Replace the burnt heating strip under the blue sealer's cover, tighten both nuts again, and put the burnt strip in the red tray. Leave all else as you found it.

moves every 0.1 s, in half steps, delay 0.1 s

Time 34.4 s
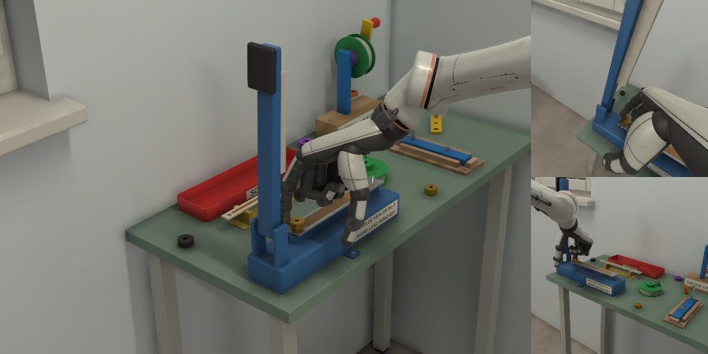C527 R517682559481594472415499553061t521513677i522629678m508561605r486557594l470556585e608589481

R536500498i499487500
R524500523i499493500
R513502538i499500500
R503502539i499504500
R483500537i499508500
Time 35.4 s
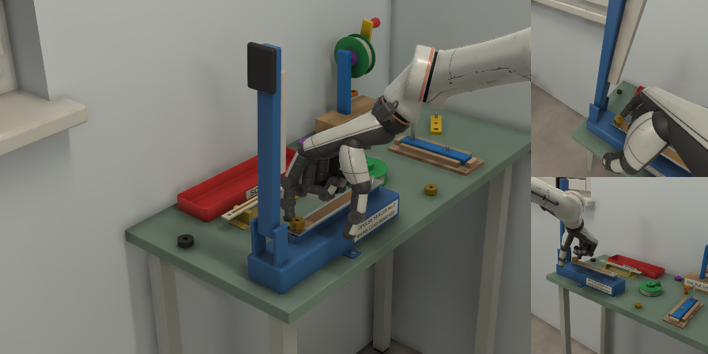C527 R517682563482594471416500554061t521513677i520630677m508561605r486557594l470556585e606589483

R517500459i502494501
R533500471i501490501
R535500495i499488501
R526500522i498489501
R515502539i497494500
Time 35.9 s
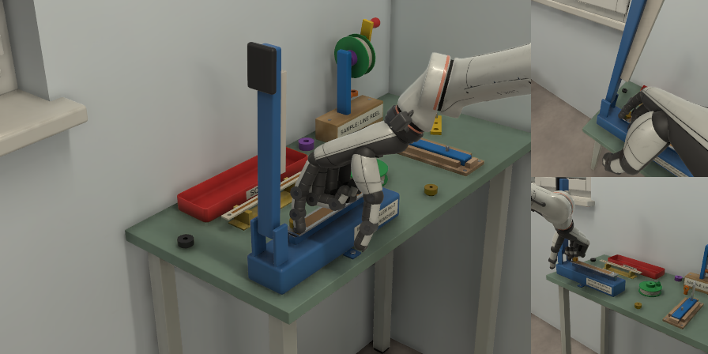C527 R522682557481594471415499553056t521513677i524619679m508561605r486557594l470556585e610589476

R503502543i497500500
R485502538i497505500
R471500527i498510500
R467502501i499513500
R470502476i500514499
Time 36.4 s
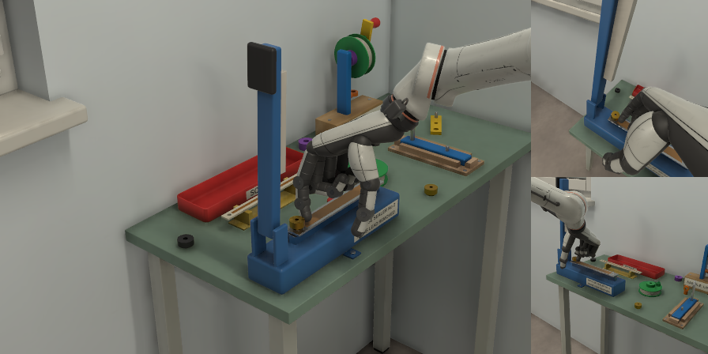C527 R519682567482594471416500553055t521513677i519617678m508561605r486557594l470556585e605589485

R480500458i502507499
R494500455i503499500
R515500458i503493501
R534500469i502489501
R537500496i500487501
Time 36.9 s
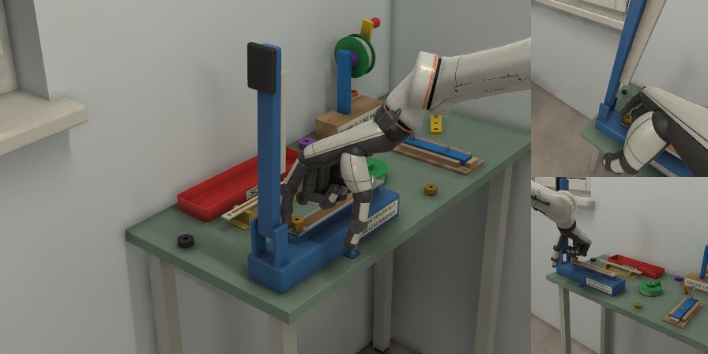C527 R518682557482594471415500553062t521513677i523631677m508561605r486557594l470556585e608589479

R528500523i498488501
R515502539
R502502540i497500500
R483502537i498505500
R471502530i498510500
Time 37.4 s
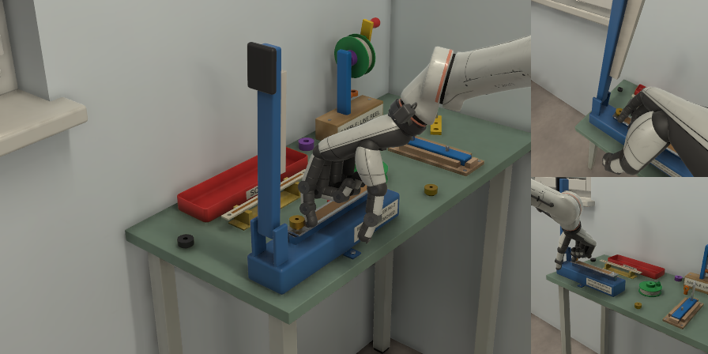C527 R523682564481594471415500553050t521513677i522608678m508561605r486557594l470556585e607589481

R475502515i499513500
Ri500514500
Ri501508500
hold
R498500496i501498500
